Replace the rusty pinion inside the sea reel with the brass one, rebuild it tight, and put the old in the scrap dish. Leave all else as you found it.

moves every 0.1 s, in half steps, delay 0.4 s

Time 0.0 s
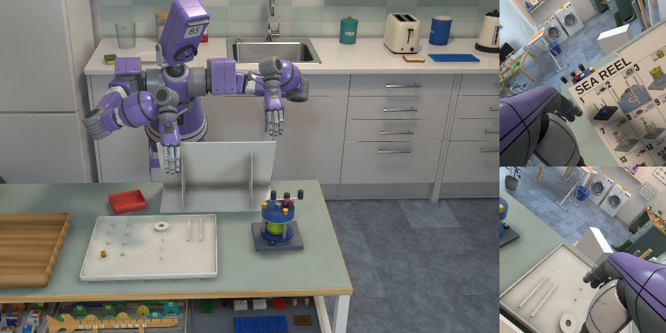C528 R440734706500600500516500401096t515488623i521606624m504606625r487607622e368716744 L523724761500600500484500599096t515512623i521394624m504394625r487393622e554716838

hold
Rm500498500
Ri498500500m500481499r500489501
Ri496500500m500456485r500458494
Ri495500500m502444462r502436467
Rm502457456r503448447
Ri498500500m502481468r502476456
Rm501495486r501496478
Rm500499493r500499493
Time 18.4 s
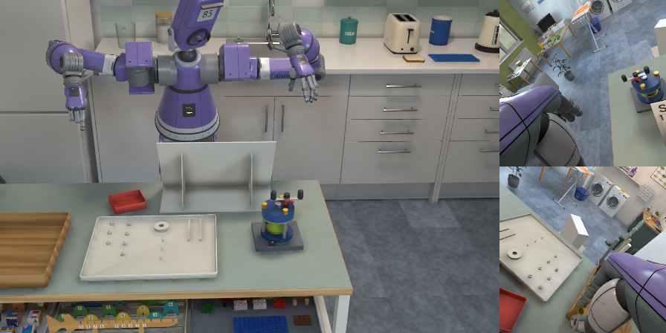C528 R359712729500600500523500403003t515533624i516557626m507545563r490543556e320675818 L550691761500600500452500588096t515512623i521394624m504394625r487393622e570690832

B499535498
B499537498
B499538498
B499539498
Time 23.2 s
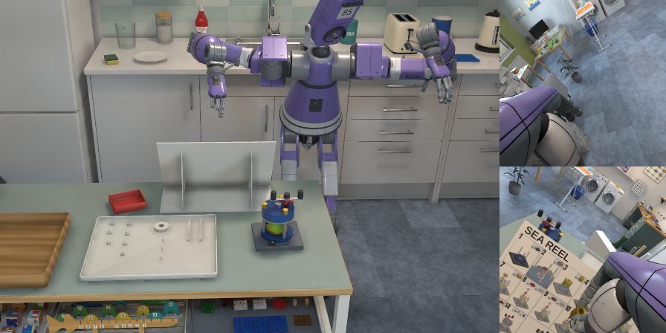C528 R477711763500600500506500400003t515533624i516557626m507545563r490543556e453675858 L671691763500600500467500594096t515512623i521394624m504394625r487393622e702690830

B505534444
B505535442
B505536440
B505538437
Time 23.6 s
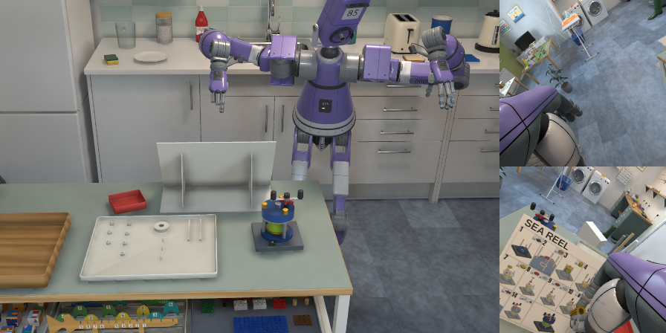C528 R478711774500600500495500400003t515533624i516557626m507545563r490543556e466675872 L670691751500600500478500598096t515512623i521394624m504394625r487393622e709690812

B505539435
B506541434
B506542432
B506542432
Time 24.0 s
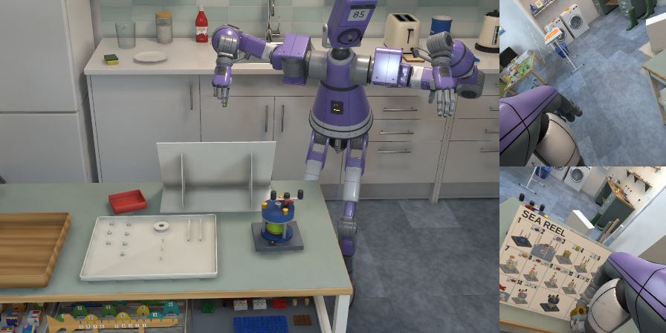C528 R480711790500600500476500403003t515533624i516557626m507545563r490543556e485675887 L665691733500600500496500600096t515512623i521394624m504394625r487393622e714690788

B506541432
B507541431
B506541431
B506541432
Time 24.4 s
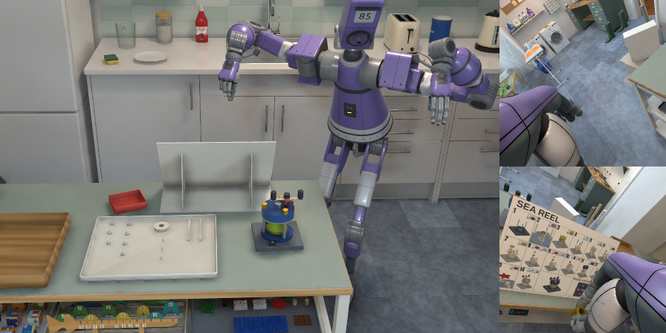C528 R486711806500600500458500409003t515533624i516557626m507545563r490543556e509675901 L657691715500600500516500599096t515512623i521394624m504394625r487393622e716690759

Rt501514496 B506541433
B506541433
B505539436
B505537438
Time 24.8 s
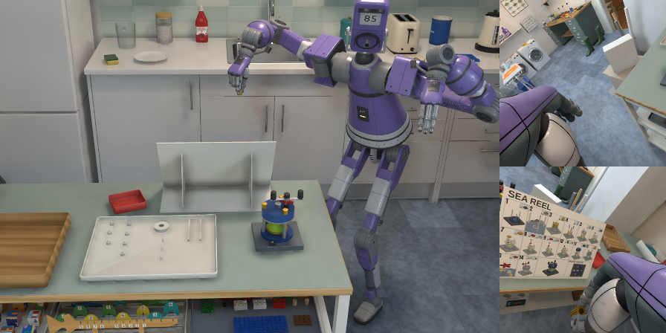C528 R495711821500600500441500419003t515533624i516557626m507545563r490543556e537675910 L644691698500600500535500594096t515512623i521394624m504394625r487393622e711690730

B505537440
B505536442
B505533445
B505532446
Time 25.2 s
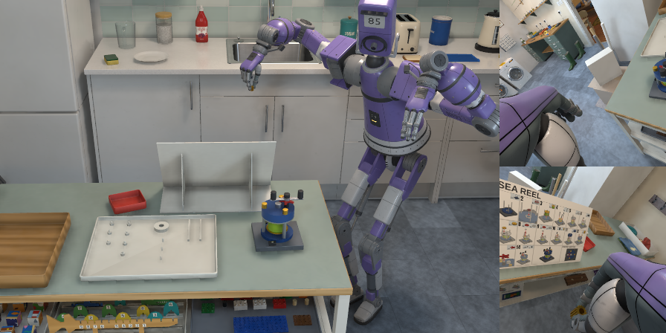C528 R507711834500600500427500432003t515533624i516557626m507545563r490543556e565675913 L630691684500600500552500585096t515512623i521394624m504394625r487393622e701690703

B504530450
B503528454
B503526457
B503523462
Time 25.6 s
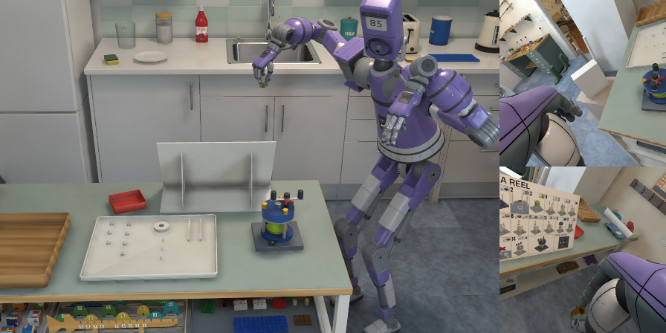C528 R520711843500600500416500445003t515533624i516557626m507545563r490543556e589675911 L615691675500600500566500575096t515512623i521394624m504394625r487393622e689690681

B503522465
B502519470
B501516474
B501513479
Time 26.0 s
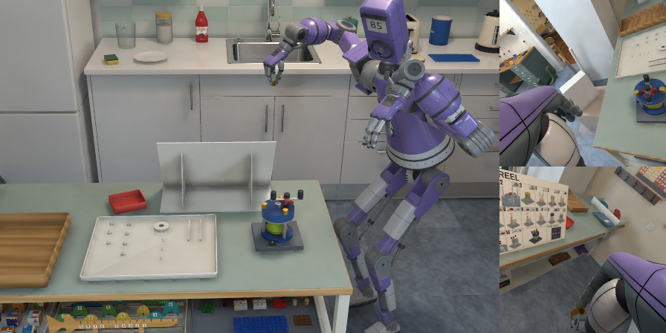C528 R530711849500600500410500457003t515533624i516557626m507545563r490543556e609675907 L602691669500600500575500566096t515512623i521394624m504394625r487393622e676690666

B501510483
B501507487
R500500500 B501505492
Rt503513496
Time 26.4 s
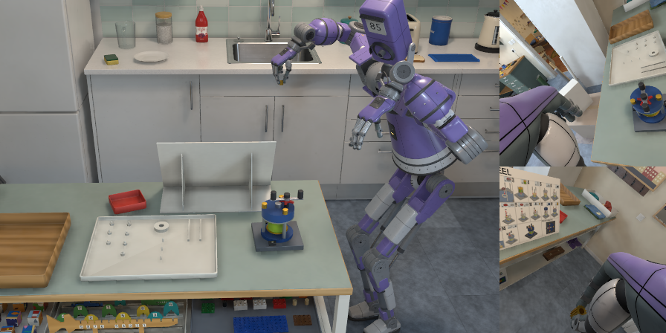C528 R538711852500600500406500466003t515533624i516557626m507545563r490543556e621675903 L593691666500600500581500558096t515512623i521394624m504394625r487393622e666690656

B500502500
B500503500
B501505500
B501508500
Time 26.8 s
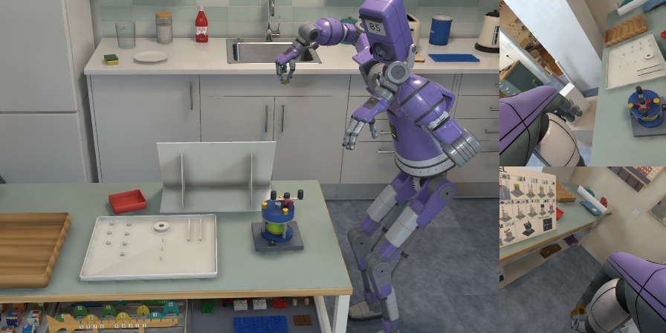C528 R541711853500600500405500469003t515533624i516557626m507545563r490543556e627675900 L589691666500600500583500555096t515512623i521394624m504394625r487393622e661690652

B501511500
B502514500
B503516500
B503518500
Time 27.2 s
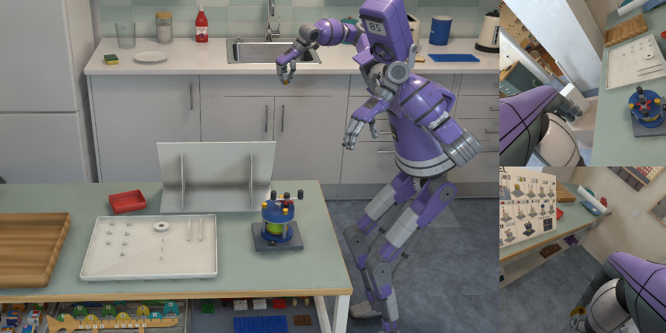C528 R542711852500600500405500469003t515533624i516557626m507545563r490543556e627675899 L589691665500600500583500555096t515512623i521394624m504394625r487393622e661690651

B503520500
B503522500
B503524501
B503527501
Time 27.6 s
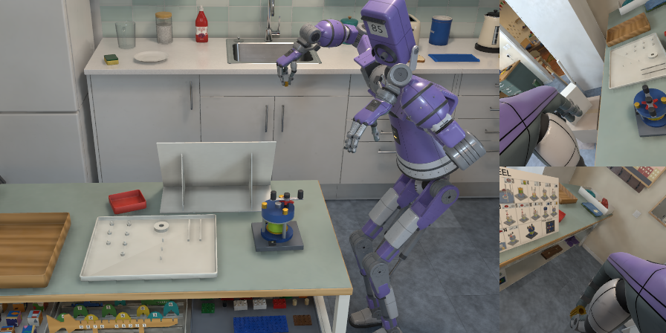C528 R542711847500600500405500469003t515533624i516557626m507545563r490543556e627675894 L590691659500600500583500555096t515512623i521394624m504394625r487393622e662690646

B504529500
B505530500
B505532500
B505533501
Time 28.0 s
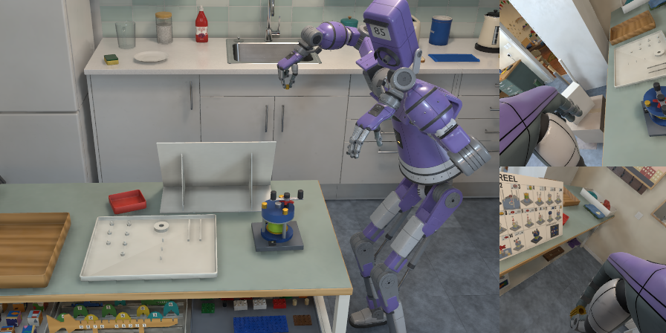C528 R543711838500600500405500469003t515533624i516557626m507545563r490543556e628675885 L590691650500600500583500555096t515512623i521394624m504394625r487393622e663690637

B505534500
B505535500
B505538500
B505538501
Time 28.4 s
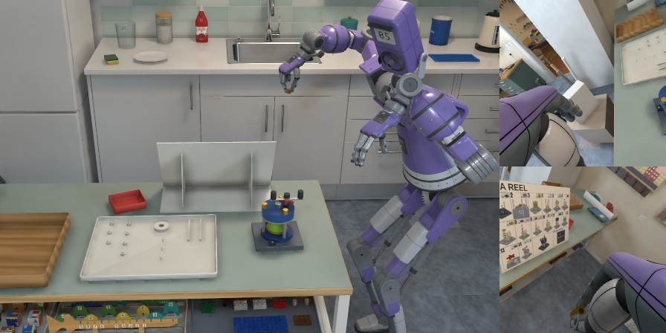C528 R544711825500600500405500469003t515533624i516557626m507545563r490543556e629675872 L592691637500600500583500555096t515512623i521394624m504394625r487393622e664690624

B506539501
B506541501
B506542500
B506542500
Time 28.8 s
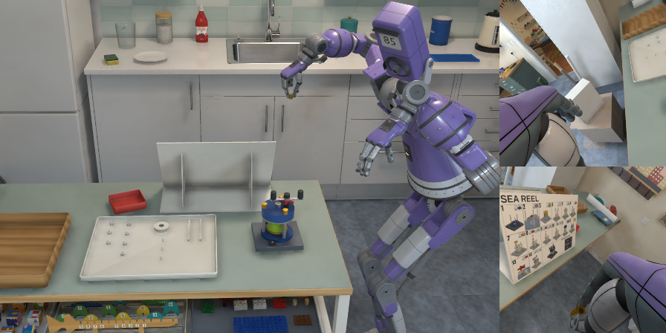C528 R545711810500600500405500469003t515533624i516557626m507545563r490543556e631675857 L593691622500600500583500555096t515512623i521394624m504394625r487393622e666690609

B506543500
B506543501
B506542501
B506542501
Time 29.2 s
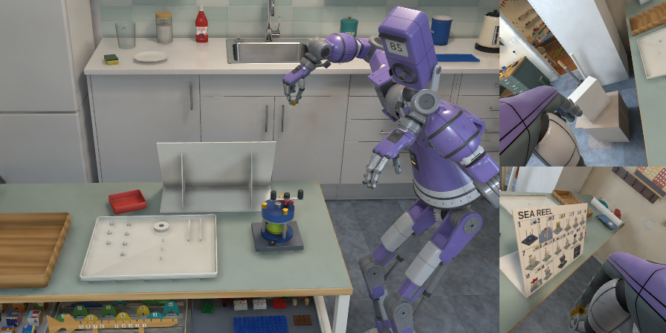C528 R547711793500600500405500469003t515533624i516557626m507545563r490543556e632675840 L595691605500600500583500556096t515512623i521394624m504394625r487393622e668690593

B506542500
B506541500
B506540500
B506540501
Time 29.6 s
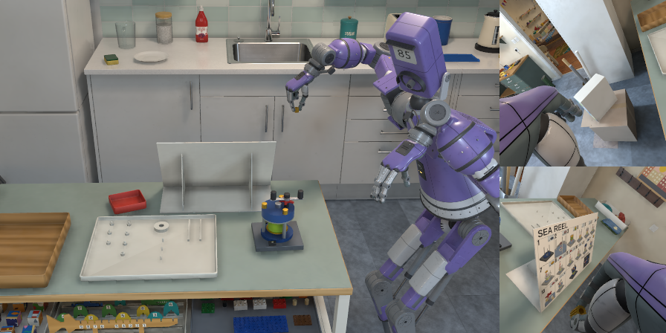C528 R548711775500600500405500469003t515533624i516557626m507545563r490543556e634675822 L597691587500600500583500556096t515512623i521394624m504394625r487393622e670690575

B506540501
B505538501
B505538500
B505536500
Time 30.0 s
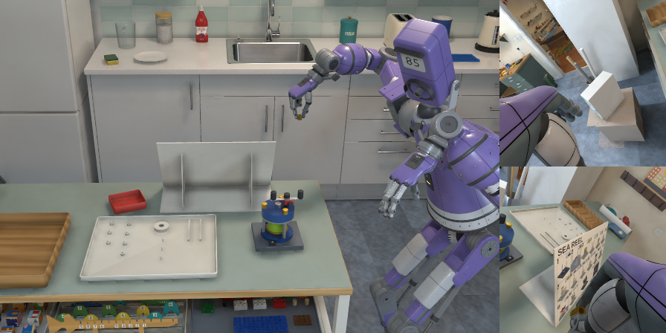C528 R550711759500600500405500469003t515533624i516557626m507545563r490543556e635675805 L599691572500600500583500556096t515512623i521394624m504394625r487393622e672690557

B506536500
B505534500
B505532500
B504530501
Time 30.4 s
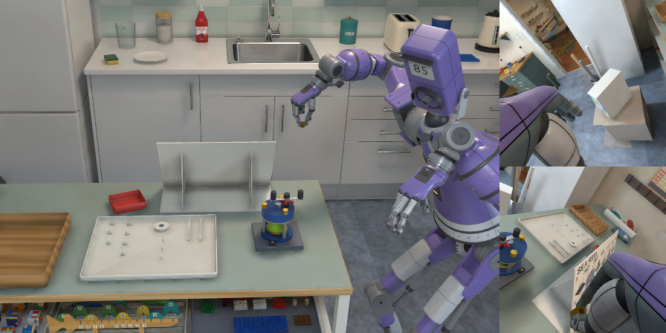C528 R552711741500600500405500469003t515533624i516557626m507545563r490543556e637675789 L601691554500600500583500556096t515512623i521394624m504394625r487393622e674690541

B504528501
B504527500
B504525500
B503522500
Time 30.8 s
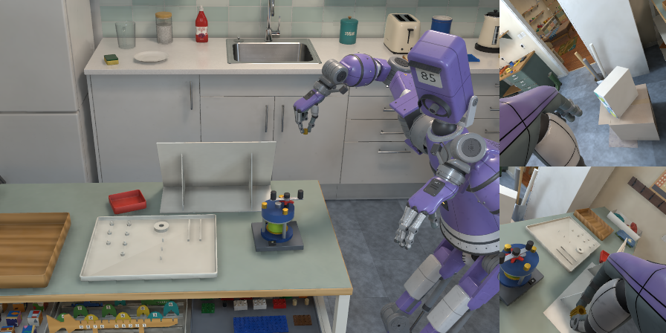C528 R553711726500600500405500469003t515533624i516557626m507545563r490543556e638675774 L602691539500600500583500556096t515512623i521394624m504394625r487393622e675690527

B503520500
B502518500
B502516501
B502514501
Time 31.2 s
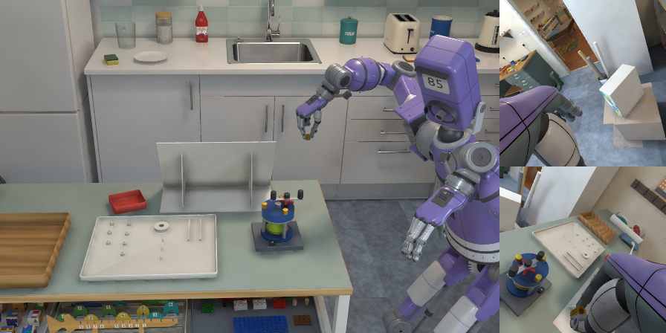C528 R554711716500600500405500469003t515533624i516557626m507545563r490543556e639675763 L603691529500600500583500556096t515512623i521394624m504394625r487393622e676690515

B502511500
B501508500
B501506500
B501504500
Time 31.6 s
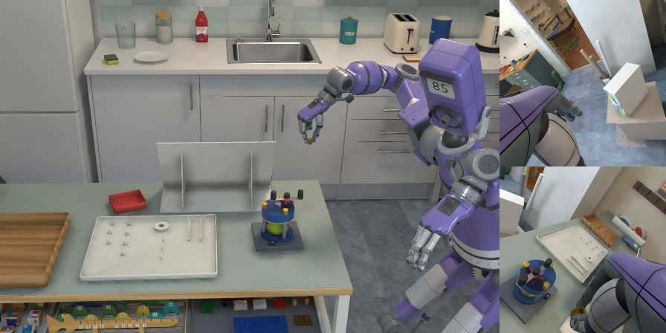C528 R555711707500600500405500468003t515533624i516557626m507545563r490543556e640675755 L604691520500600500583500556096t515512623i521394624m504394625r487393622e677690508

hold
hold
hold
hold
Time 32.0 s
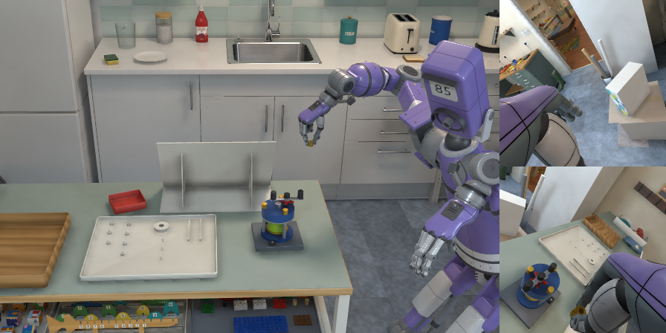C528 R555711703500600500405500468003t515533624i516557626m507545563r490543556e640675751 L605691516500600500583500556096t515512623i521394624m504394625r487393622e678690504

hold
R498520504500506500500
R497546510500516500500
R497572519502524501500
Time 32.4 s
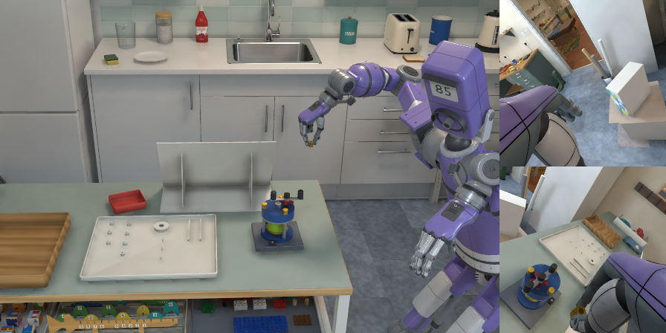C528 R555711703500600500405500468003t515533624i516557626m507545563r490543556e640675751 L605691516500600500583500556096t515512623i521394624m504394625r487393622e678690503

R496588521502530501500
R495596522500532500500
R495600524500534500500
R495602524499534502500e477518502
